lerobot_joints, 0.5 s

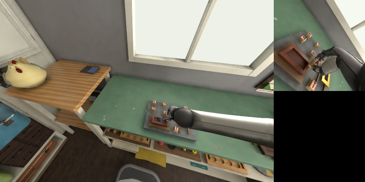R joints 132 49 44 137 -121 -61 95, 426 -101 88, 0 0 -100, 100 -1 0, 17, tips 13 25 104, 20 55 105, 5 54 105, -8 36 47. Torso joints 699. Base. Camera 129 18 574, 67 17 -72, 25 -97 0
{"j1.pos": 132.0, "j2.pos": 49.2, "j3.pos": 44.1, "j4.pos": 137.0, "j5.pos": -121.2, "j6.pos": -60.7, "j7.pos": 95.2, "grip.pos": 21, "thumb_x.pos": 12.6, "thumb_y.pos": 24.7, "thumb_z.pos": 104.2, "index_x.pos": 19.5, "index_y.pos": 54.6, "index_z.pos": 105.1, "middle_x.pos": 4.8, "middle_y.pos": 54.2, "middle_z.pos": 104.9, "ring_x.pos": -8.3, "ring_y.pos": 35.9, "ring_z.pos": 46.7, "t1.pos": 699.5, "forward.pos": 0.0, "left.pos": 0.0, "turn_left.pos": 0.0}

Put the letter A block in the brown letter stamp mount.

{"j1.pos": 129.6, "j2.pos": 44.9, "j3.pos": 45.9, "j4.pos": 138.8, "j5.pos": -123.2, "j6.pos": -61.8, "j7.pos": 100.8, "grip.pos": 3, "thumb_x.pos": 13.7, "thumb_y.pos": 40.3, "thumb_z.pos": 99.3, "index_x.pos": 18.6, "index_y.pos": 47.1, "index_z.pos": 103.0, "middle_x.pos": 4.6, "middle_y.pos": 46.8, "middle_z.pos": 101.8, "ring_x.pos": -8.3, "ring_y.pos": 35.9, "ring_z.pos": 46.6, "t1.pos": 699.5, "forward.pos": 0.0, "left.pos": 0.0, "turn_left.pos": 0.0}
